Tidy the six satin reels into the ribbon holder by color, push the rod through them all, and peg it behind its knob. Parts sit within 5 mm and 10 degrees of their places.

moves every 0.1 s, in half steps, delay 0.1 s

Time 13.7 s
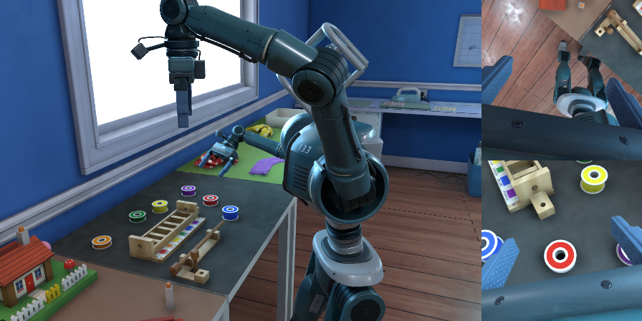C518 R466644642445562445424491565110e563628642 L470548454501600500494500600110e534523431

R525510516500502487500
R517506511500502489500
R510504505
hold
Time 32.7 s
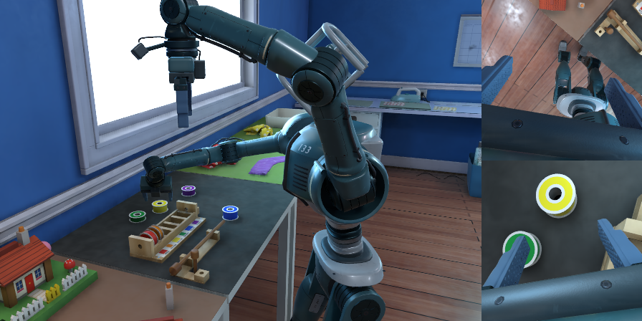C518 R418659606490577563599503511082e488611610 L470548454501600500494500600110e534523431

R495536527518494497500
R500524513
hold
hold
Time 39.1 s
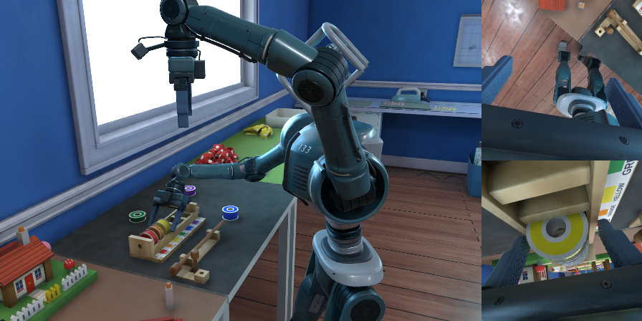C518 R429666557475573437593500463082e511634622 L470548454501600500494500600110e534523431

hold
R500490500
R500474500
R497456510504494505500
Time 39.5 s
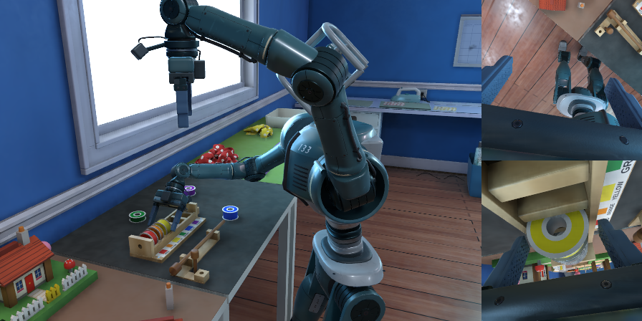C518 R429665557475573437593500463082e511634622 L470548454501600500494500600110e534523431

R493448526512482515500
R487452541525466527500
R484468549535452538500
R482484556540444545500
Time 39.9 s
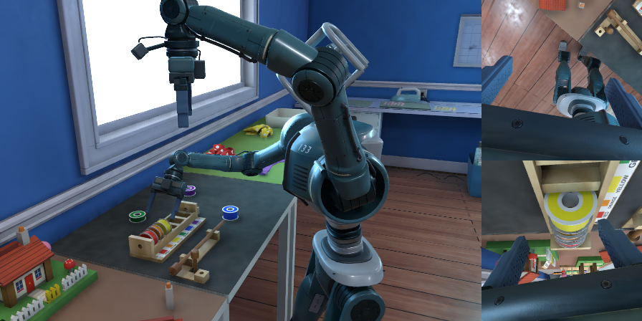C518 R427655563475577442597517480082e509629624 L470548454501600500494500600110e534523431

R479492559543440548500
R479496559543440548500
R479498559545440547500
R479502559545440547500
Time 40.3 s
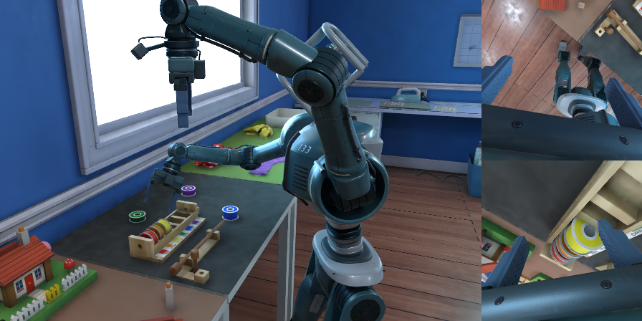C518 R423654574470583453586545524082e508623627 L470548454501600500494500600110e534523431

R477502560543440548500
R477502558543440548500
R475504558543440548500
R474506557543440548500
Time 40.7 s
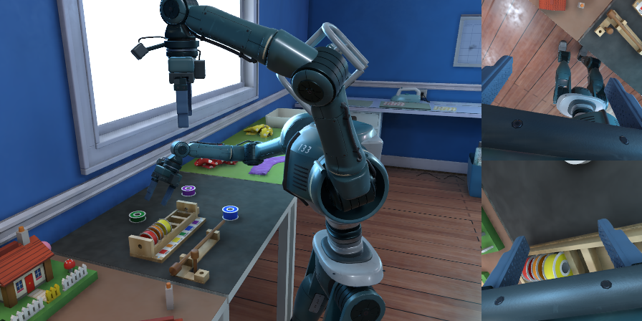C518 R418654588457583465541552575082e511620632 L470548454501600500494500600110e534523431

R475508554543440548500e523490521
R475512552543440548500e522492520
R474514550543440548500
R472524545543444546500
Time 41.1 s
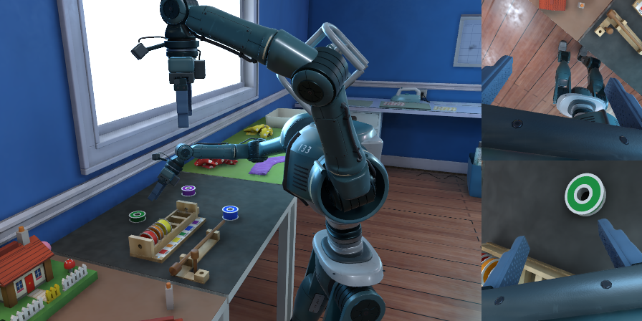C518 R412656599444576468487531594082e515619636 L470548454501600500494500600110e534523431

R468534540539450541500
R469542526528462530500
R476542511514480516500
R487532499
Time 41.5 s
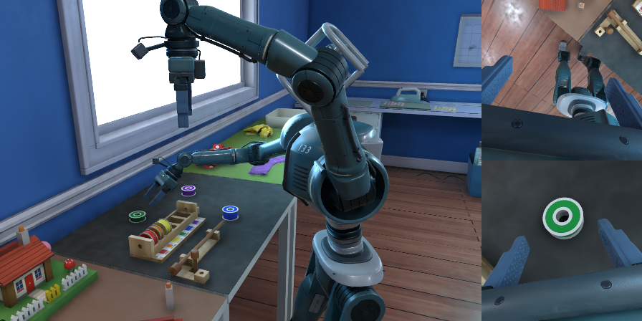C518 R407662606436569465455503589082e516621635 L470548454501600500494500600110e534523431

R495516498
hold
hold
hold
R497506497
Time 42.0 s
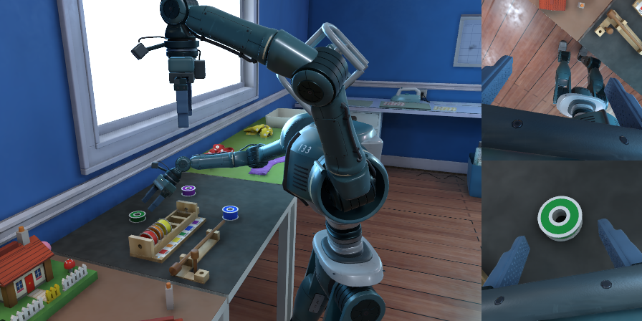C518 R405667606436568465452500588082e515624633 L470548454501600500494500600110e534523431

R493514494
R485524488
R477530485
R472530483
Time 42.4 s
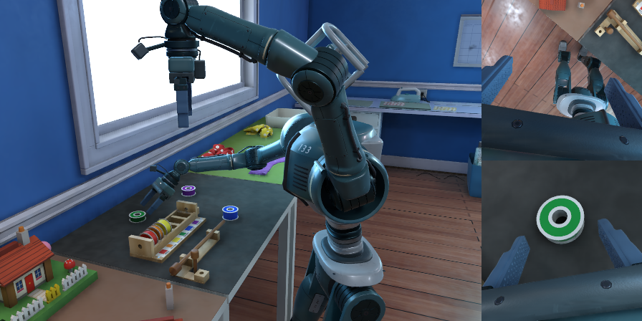C518 R403670604436568465452500588082e513625631 L470548454501600500494500600110e534523431

R473526484
R479522489
R486514492
R492506495
